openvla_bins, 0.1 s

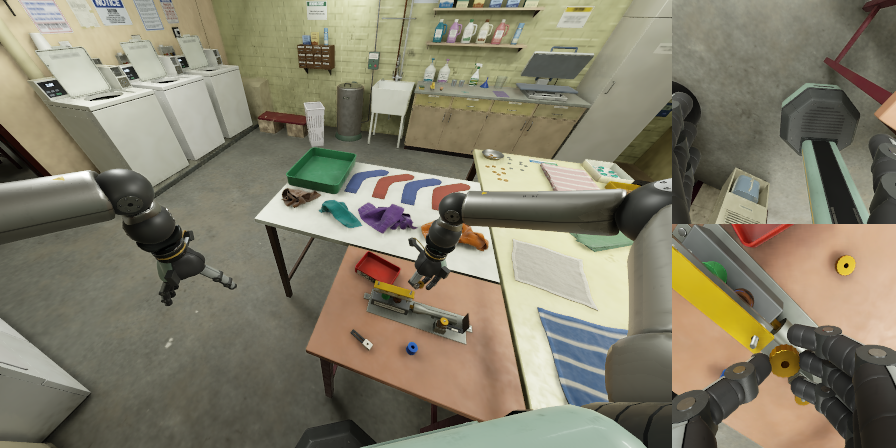R 278 192 733, 0 73 68, 86 -34 37, 18, tips 0 -18 144, 23 12 145, 0 18 147, -23 11 145. L -351 169 584, 0 73 68, 99 -11 12, 126, tips 0 76 145, 23 -74 147, 0 -74 147, -23 -74 147. Base. Camera 1655, 0 -73 -69

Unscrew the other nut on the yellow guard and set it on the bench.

141 128 137 128 150 149 8 128 128 128 128 128 128 128 128 128 128 128 128 128 128 128 128 128 128 255 128 128 128 128 128 128 128 128 128 128 128 128 128 128 128
